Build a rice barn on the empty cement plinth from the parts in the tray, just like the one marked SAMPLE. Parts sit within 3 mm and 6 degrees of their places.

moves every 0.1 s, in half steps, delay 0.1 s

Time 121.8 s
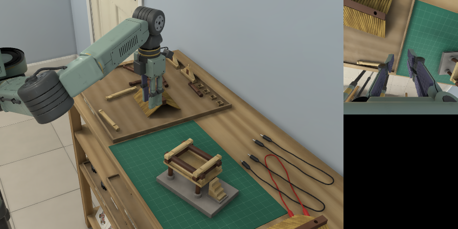C534 R486664517500600499567499426032e435619445

R443516599e541492542
R446516598502504501500e554512549
R446518598e555508557
R446518598502504501500e555504566
R447520594e559516573
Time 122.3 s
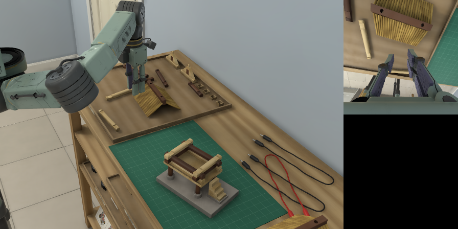C534 R471668543500600500565500424032e447619457

R451524589502502501500e553516571
R459530575502502501500e537504562
R467530557e524498550
R481528534500502500500
R493524515
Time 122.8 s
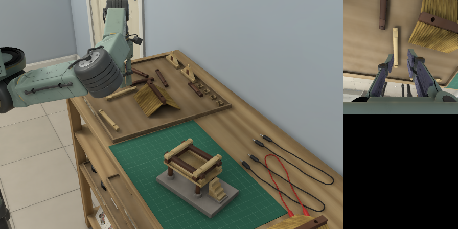C534 R459675565500600500563500422032e459620475

R499516502
R500506500502500501500
R500500500
hold
hold
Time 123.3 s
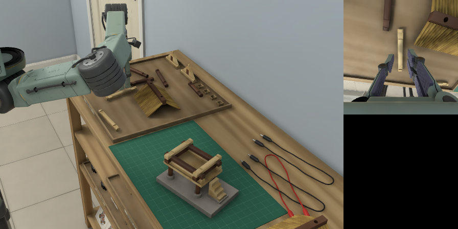C534 R458678567500600500562500422032e460621477

R500516500
R500538500
R500542500
R499530502
R499518502
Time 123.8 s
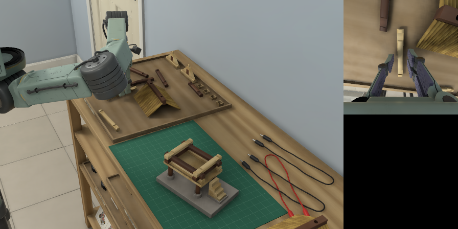C534 R458685567500600500562500422032e461623477

R500512500
hold
hold
R500500500500500500468
hold
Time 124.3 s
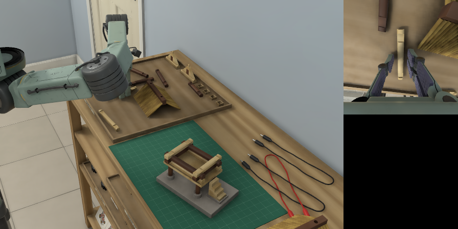C534 R458687567500600500562500422032e461624477

hold
hold
hold
hold
hold
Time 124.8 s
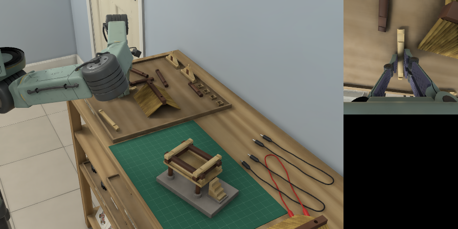C534 R458687567500600500562500422014e461624477

hold
hold
hold
R501486498
R502472494500496500500
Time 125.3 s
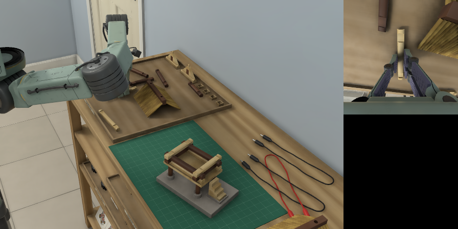C534 R458687567500600500562500422013e461624477

R510456476500488500500
R518446455500478500500
R529448436500470500500
R536458421500464500500
R541468412499462502500
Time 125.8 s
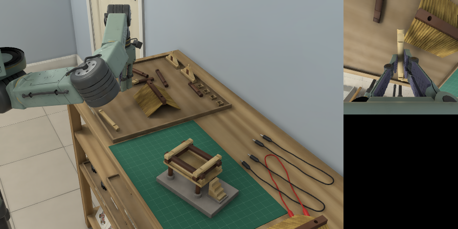C534 R463675556500600501576500434013e457623468

R542474408497462501500
R541478410498462499500e452506439
R542482408498462499500e447498441
R542482406498462499500e442486446
R542484408498462499500e448496452
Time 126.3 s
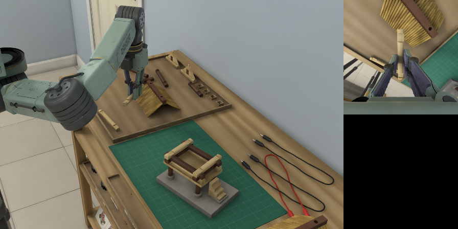C534 R474668532500600501593500464013e445628450

R542484406498462499500e448494458
R542484408500462500500e451494463
R542482406498462499500e451484470
R540484408498462499500e457486476
R542484408498462499500e469500480
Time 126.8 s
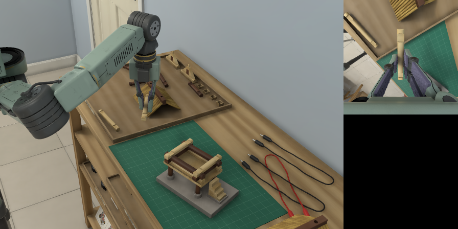C534 R485664507500600500600500499013e431626439

R542484408498462499500e471496485
R541486410500464500500e474488490
R542484406498462499500e482496492
R542484408498462499500e492506493
R542484406498462499500e490488499
